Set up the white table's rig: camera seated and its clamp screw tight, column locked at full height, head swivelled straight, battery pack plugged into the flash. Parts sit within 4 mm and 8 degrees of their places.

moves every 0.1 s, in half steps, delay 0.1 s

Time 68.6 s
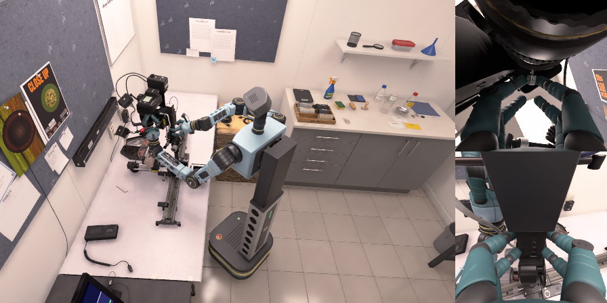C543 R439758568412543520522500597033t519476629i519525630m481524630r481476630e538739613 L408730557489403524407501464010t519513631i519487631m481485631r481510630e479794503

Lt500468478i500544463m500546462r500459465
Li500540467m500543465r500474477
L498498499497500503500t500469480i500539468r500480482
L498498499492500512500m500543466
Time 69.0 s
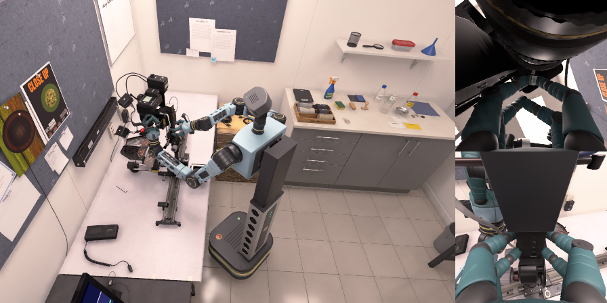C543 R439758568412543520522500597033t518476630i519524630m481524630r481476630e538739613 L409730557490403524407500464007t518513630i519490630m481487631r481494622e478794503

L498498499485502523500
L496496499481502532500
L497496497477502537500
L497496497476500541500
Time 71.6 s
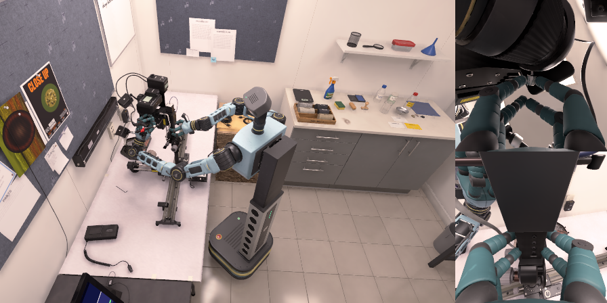C543 R439758568412543520523500597032t518476630i519524630m481524630r481476630e538739613 L408730557530416546417454470012t518513629i519485631m481486631r481499623e462780498

L508502502525500455500t500498500
L508500502524500457500
L508496502524500459500t500498500
L508494502521500462500
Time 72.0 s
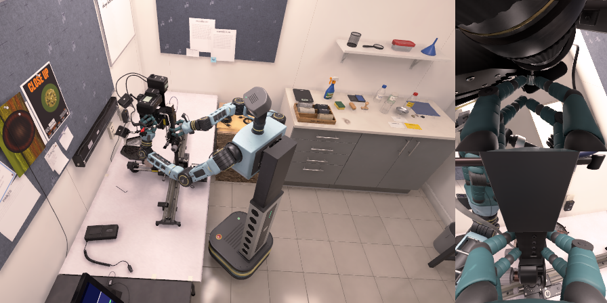C543 R439758568412543520523500597032t518476630i519524630m481524630r481476630e538739613 L408730557507406534408481465011t518512629i519485631m481486630r481499623e472790501

L508494502519500468500
L506494500512500478500
L506496500508500488500
Lt500498499
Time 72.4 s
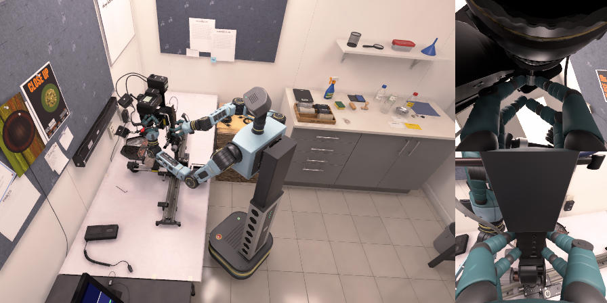C543 R439758568412543520523500597032t518476630i519524630m481524630r481476630e538739613 L408730557490404525407500464011t518512629i519485631m481486630r481499623e478794503

L504494499t500503502m500503501r500511508
Lt500504502
Li500499500r500510507
Lt500494498i500510496m500509496r500497499
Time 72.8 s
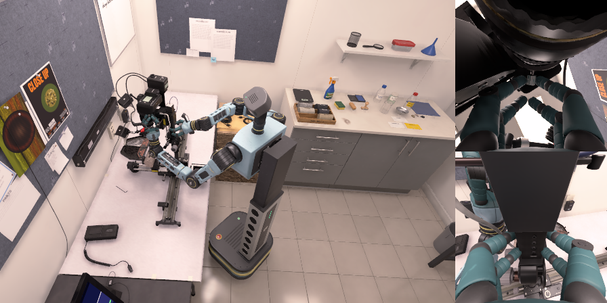C543 R439758568412543520523500597032t518476630i519524630m481524630r481476630e538739613 L408730557489404524407502464014t518515631i519485631m481487631r481507629e479795503

Lt500478489i500532482m500530482r500473482
Lt500467479i500545463m500544463r500458463
Lt500466475i500544459m500544460r500463462
Lt500468478i500544460m500541462r500464465
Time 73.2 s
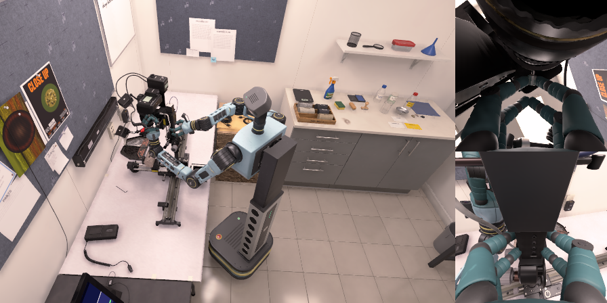C543 R439758568412543520522500597033t518476630i519524630m481524630r481476630e538739613 L408730557489404524407502464006t518512629i519490629m481492629r481501626e479795503

L502496499499500502500r500465466
L501496498495500511500i500545458m500542460r500464464
L501494498490500522500t501468478i500545457m500542459
L501494498483500531500
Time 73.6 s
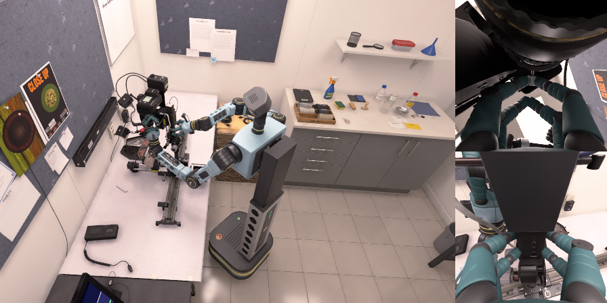C543 R439758568412543520522500597033t518476630i519524630m481524630r481476630e538739613 L408730557492404526407499464006t518511629i519489629m481492629r481500626e477793502

L501494498480500536500
L499494498479500540500
L499492498478500544500
L499492498475500545500
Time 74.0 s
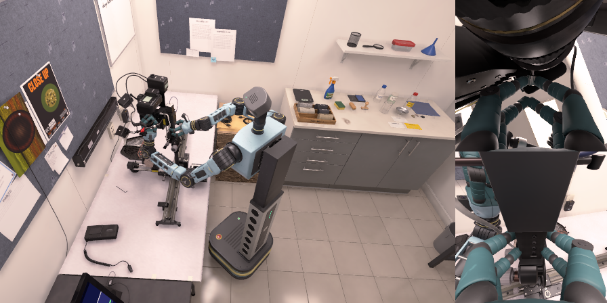C543 R439758568412543520523500597033t518476630i519524630m481524630r481476630e538739613 L408730557511407536409476465006t519511628i519489630m481492629r481500626e468786499

L501492498475500545500
L501492498476500543500
L502492499476500541500t500469479i500546455r500464463
L502492499479500538500
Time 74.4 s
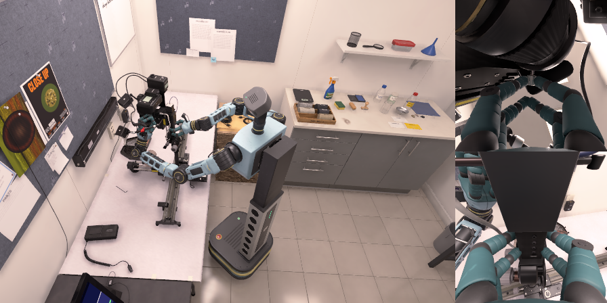C543 R439758568412543520523500597033t518476630i519524630m481524630r481476630e538739613 L408730557533419548419449471006t519511628i519489630m481492629r481500626e459776498

L502492499481500532500
L502494499487500524500
hold
hold
